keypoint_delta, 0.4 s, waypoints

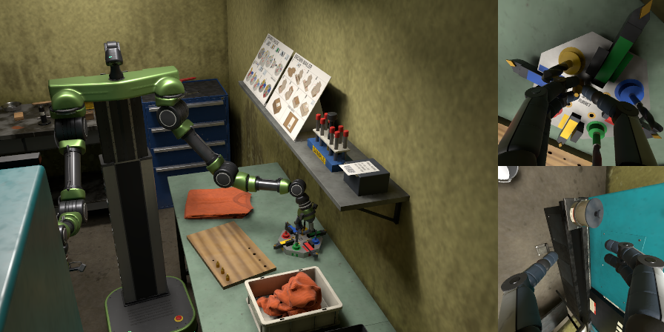R -636 1135 1208, 17 74 -65, 20 -67 -71, 70, tips 0 -44 146, 12 43 147, -12 43 147. L 241 1331 1897, -7 99 15, 70 16 -70, 1, tips 0 9 142, 12 -11 146, -12 -8 145. Base. Camera 1386, -1 46 89, 100 1 0

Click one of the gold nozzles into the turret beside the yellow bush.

R499500500500503503502497497t500499500i500501500m500501500 L492524502496499505502500498t500475485i500525487m500523488 B500500500
